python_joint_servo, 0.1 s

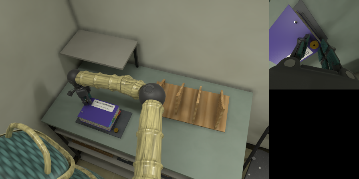R joints 91 -12 77 77 -87 -78 -36, 621 389 104, 1 0 -100, 82 58 1, 38. Torso joints 710. Base. Camera 91 -293 1213, 51 31 -80, 39 -92 -11
arm.servo_j([1.584, -0.208, 1.348, 1.350, -1.522, -1.354, -0.634])
arm.gripper.move(0.038)
torso.move(0.710)
base.move(0.000, 0.000, 0.000)

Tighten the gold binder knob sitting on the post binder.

arm.servo_j([1.599, -0.208, 1.332, 1.353, -1.501, -1.333, -1.073])
